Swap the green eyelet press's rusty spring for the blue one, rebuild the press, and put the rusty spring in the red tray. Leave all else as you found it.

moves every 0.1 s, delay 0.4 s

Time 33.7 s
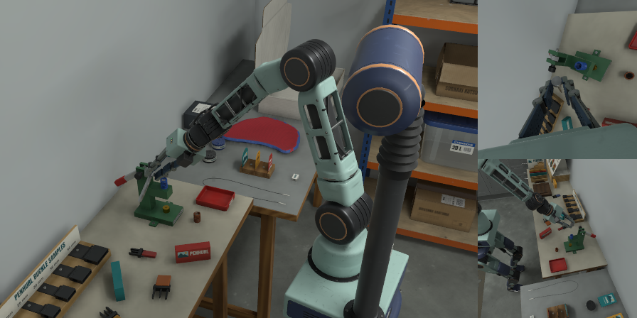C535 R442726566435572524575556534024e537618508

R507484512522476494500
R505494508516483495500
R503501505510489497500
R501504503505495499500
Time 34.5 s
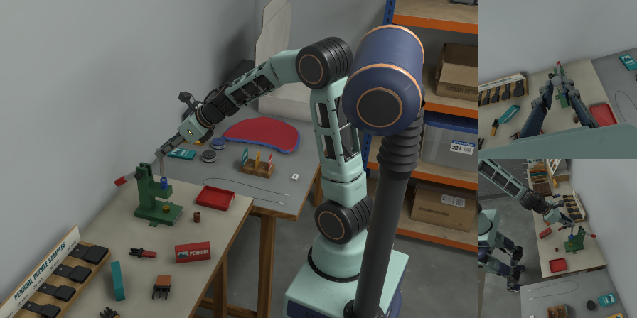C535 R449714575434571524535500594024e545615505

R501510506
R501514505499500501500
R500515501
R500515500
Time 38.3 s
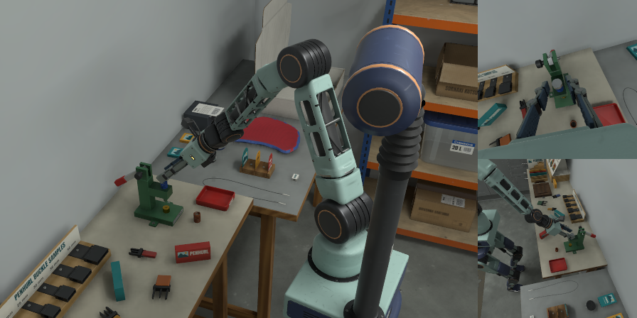C535 R448735577434571523534502594042e537621518

R460494514497501488500
R458505514496501487500
R459518514496501487500
R466531512497501488500e451551513
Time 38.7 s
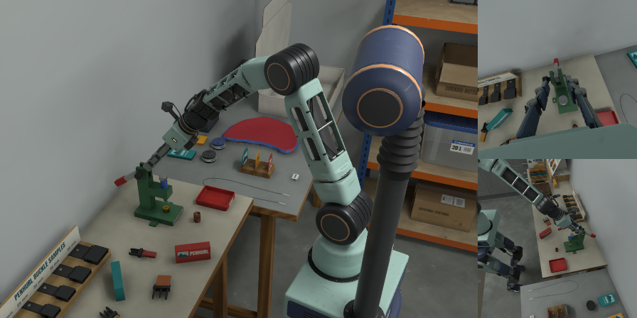C535 R437726580441578520534502594042e527623512

R473538509497500490500e458553513
R481540506498500493500
R490538504499500497500
R497530501500500499500
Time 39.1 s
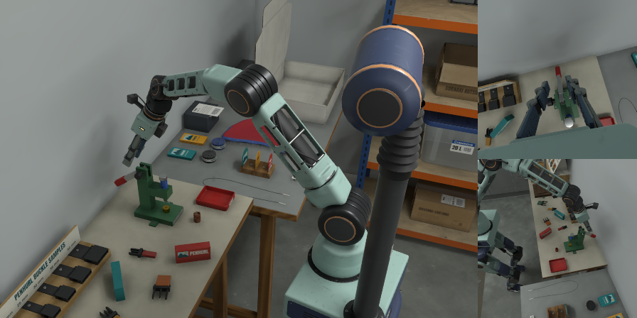C535 R420728586458590515534501594042e505638514

R499520500
R499512500
hold
hold
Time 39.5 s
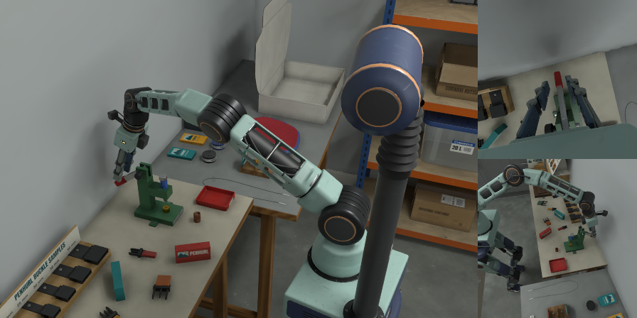C535 R412745589470595511534500594042e491657519

R500500500
R500500500500500500474
R500500500
hold
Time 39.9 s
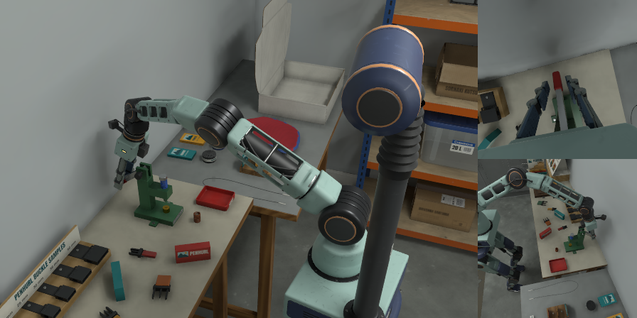C535 R411750589470595511534500594042e490660519

hold
hold
R500500500500500500497
hold
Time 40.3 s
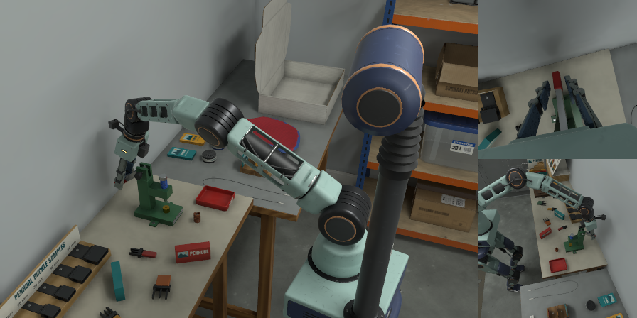C535 R411750589470595511534500594033e490660519

R497495501500500502500
R492487503501500504500
R489474504502500506500
R488462504503500507500
R492454503503500508500
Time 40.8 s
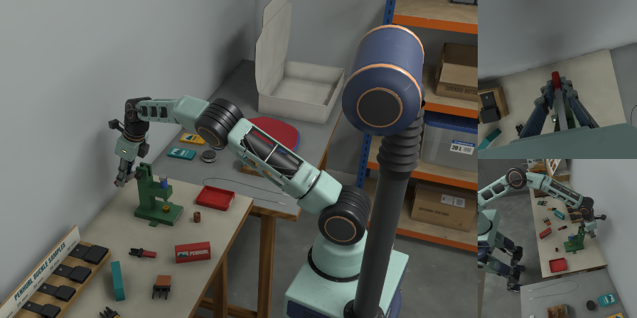C535 R411750589469594511534500594018e490660519

R498450500503500508500
R507450497502500507500
R516452494502500505507
R524457491501500504506
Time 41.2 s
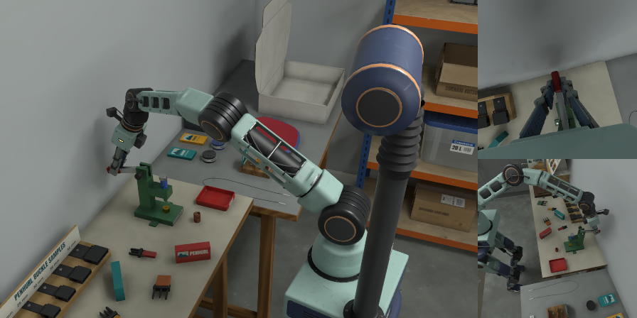C535 R406735591459590515534500594018e494653518

R531462488501499503500
R538469486501500502500e538465484
R543477485500500500500e538468484
R546486484e536473484
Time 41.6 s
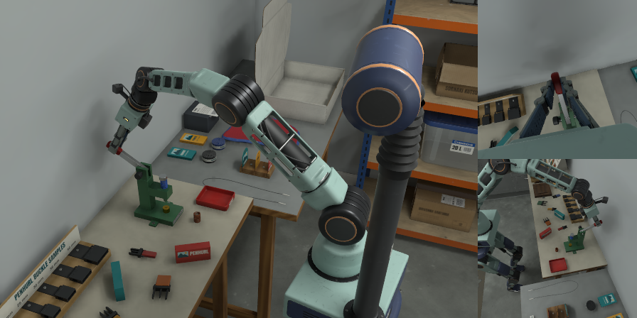C535 R413715588451585518535500594018e504638511

R547495483e536477485
R547505483499500498500e534482488
R546515483
R542524485499500498500
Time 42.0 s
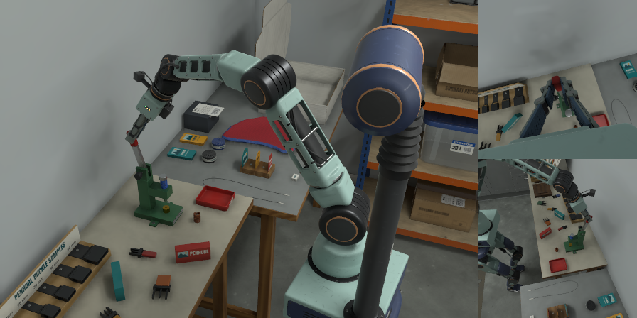C535 R428706583449584519534500594018e517626506

R536532487
R529536490499500497500
R522539492
R515534494
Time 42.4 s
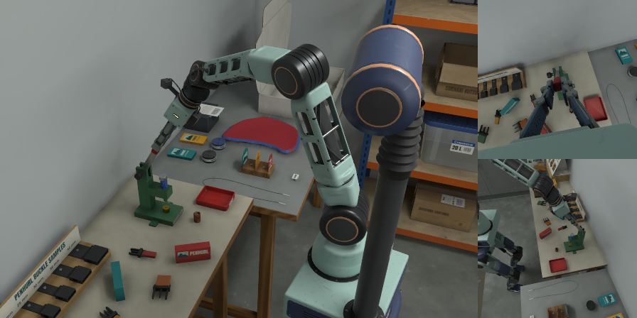C535 R448710576449584519535500594018e533618500

R509525497
R505515498
R503506499
hold
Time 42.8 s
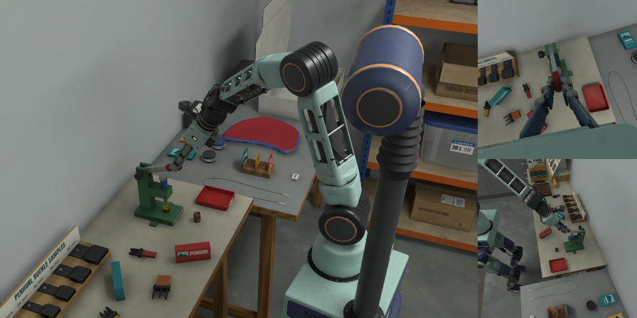C535 R458725572451585518535500594018e537616500

hold
R501499500500500500500
hold
hold
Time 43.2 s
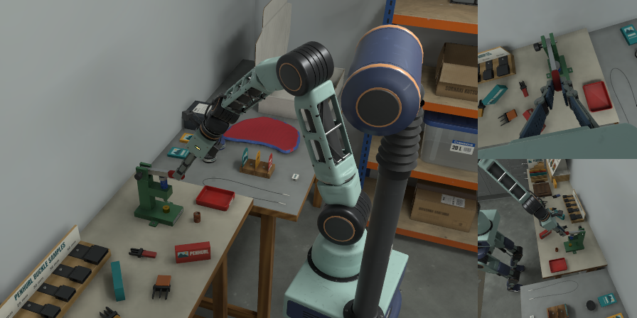C535 R460731571451585518535500594018e535617502

hold
hold
R501499500500500500540
R501499500500500500540
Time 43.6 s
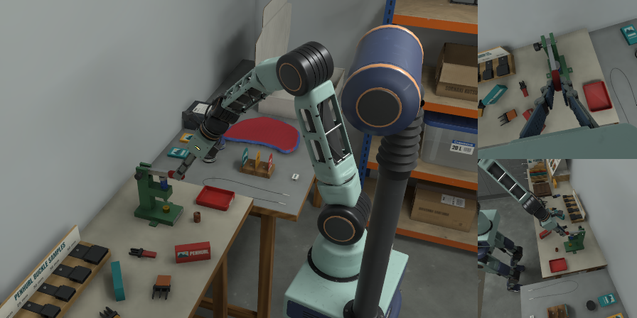C535 R460731571451585519535500594018e535617502

R500499500500500500540
R499500500500500500540
R499500500500500500540
R499500500500500500529
hold
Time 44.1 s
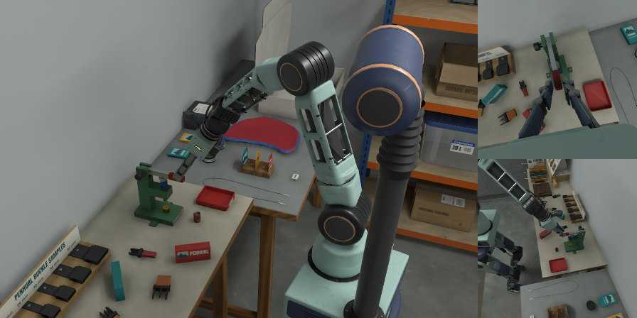C535 R460730571451585519535500594030e535617502

hold
R497500501
R491500503499500499500
R482500504
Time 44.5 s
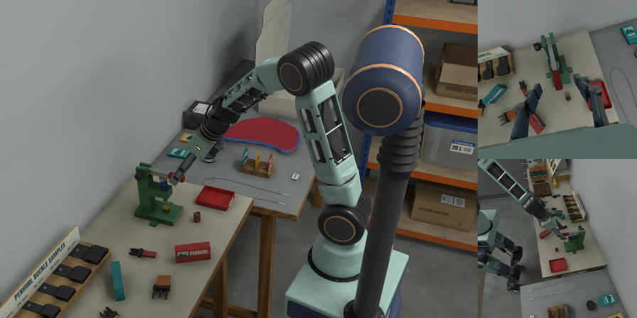C535 R460730571451585519535500594086e535617502

R474500506
R467500508
R463502510
R463505510
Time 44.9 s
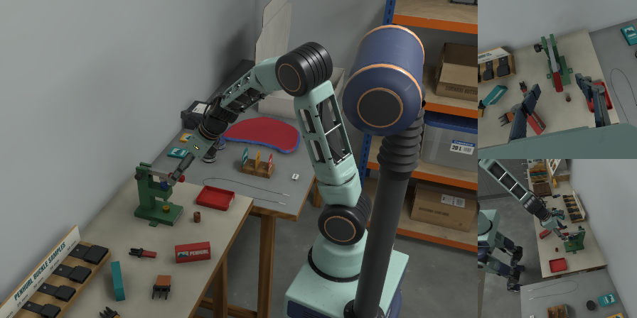C535 R457730572451586518535500594086e532618503

R465508510
R471509509
R479508508
R487505507
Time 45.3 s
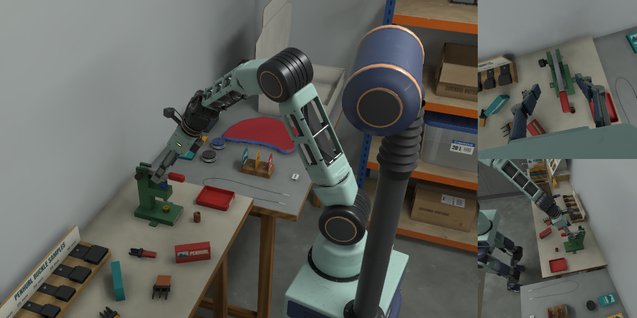C535 R445731575452586518535500594086e523622505

R496502507
R502501508
R504500508
R503500506
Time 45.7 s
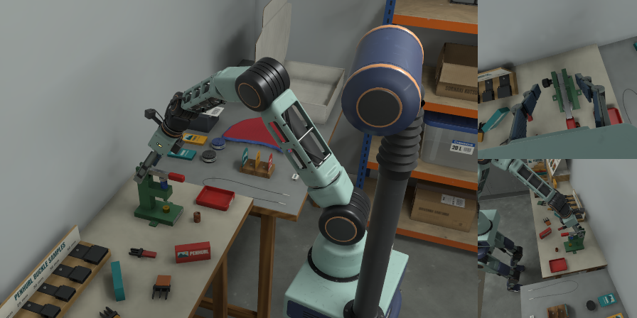C535 R432734579452586517535500594086e513629508

hold
hold
R500500501
hold
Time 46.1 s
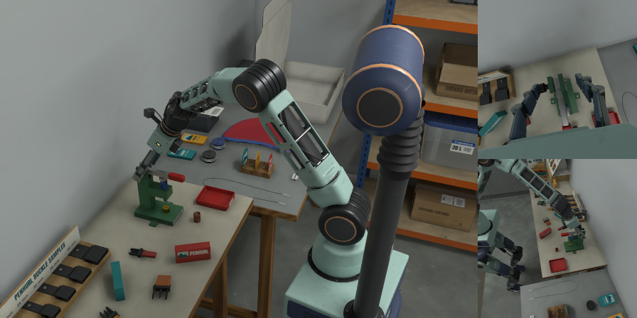C535 R432735582452586518535500594086e512631510

hold
R504493496
R510486491
R522483487500501500500
R533488486500502500500
R539506486500503500500
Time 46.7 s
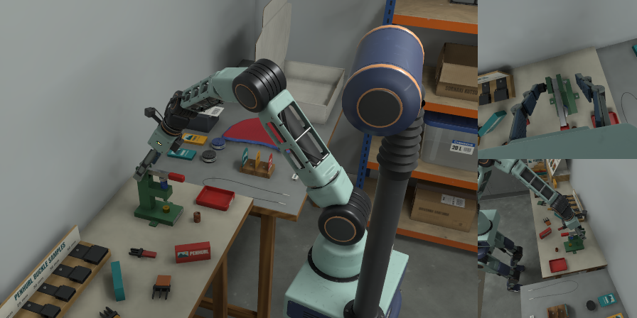C535 R432735583451586518534500594087e512631511

R539526487500505499500
R537537488499507499500
R536537488499507500500
R532531491500506500500
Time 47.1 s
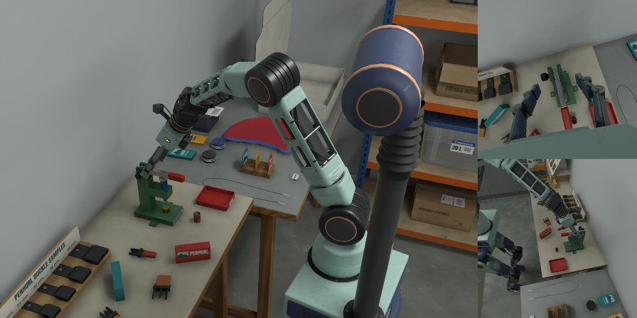C535 R441729578451585519536500593086e521624505

R526526492500504500500
R522524492500504500500
R522523493500504499500
R522523492499504499500e489504499
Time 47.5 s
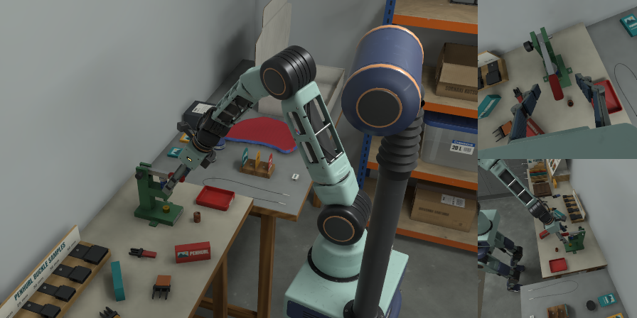C535 R458743573453585523545500589086e528621507

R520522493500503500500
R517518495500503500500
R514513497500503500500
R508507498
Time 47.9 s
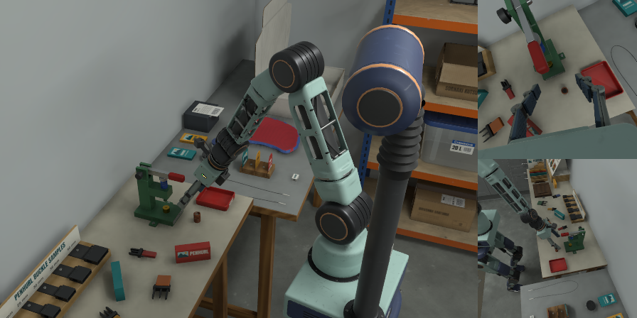C535 R468753570456586526551500586086e532621513

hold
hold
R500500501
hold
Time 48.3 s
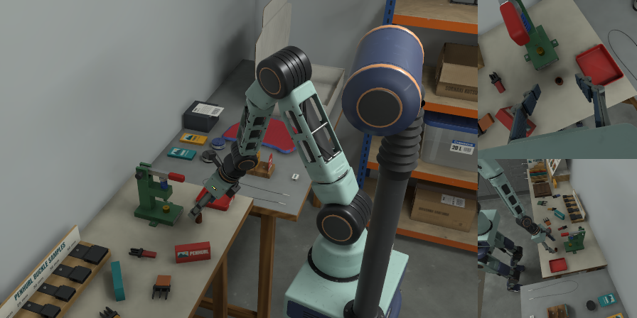C535 R476761567457586528555501584086e525624511

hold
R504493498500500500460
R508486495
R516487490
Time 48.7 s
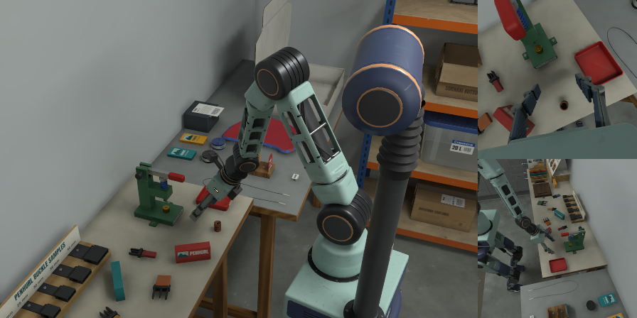C535 R477762567457586528555500584086e524624511

R522495485
R526508483
R525518484
R515524491
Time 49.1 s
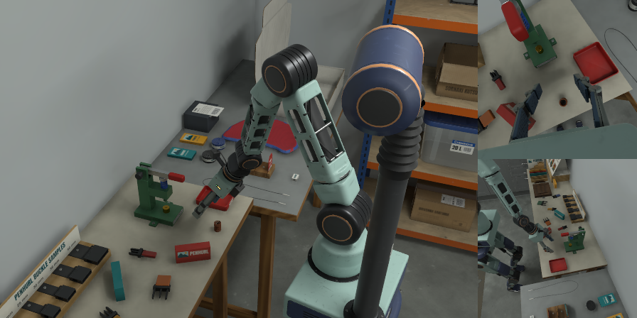C535 R479758565457586528555500584074e528622509

R503525499
R497522503
R495516503
R496508502
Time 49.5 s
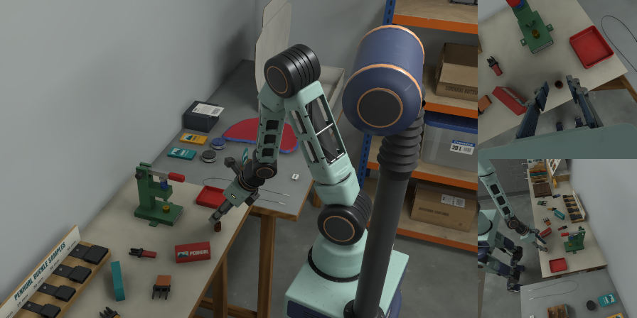C535 R490762558457586528555501584046e529620507

hold
hold
hold
R500500499500500500460
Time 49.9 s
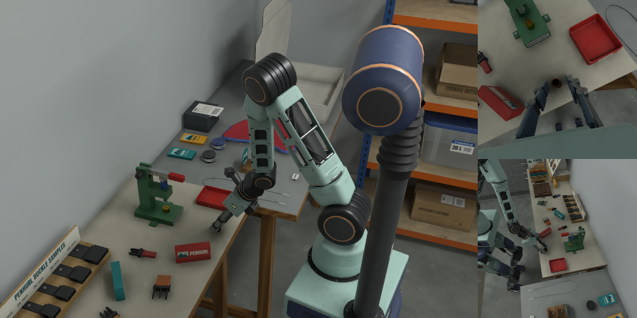C535 R488771559457586528555500584046e518627511

R499500499500500500460
R499500499500500500460
R500500500500500500465
hold
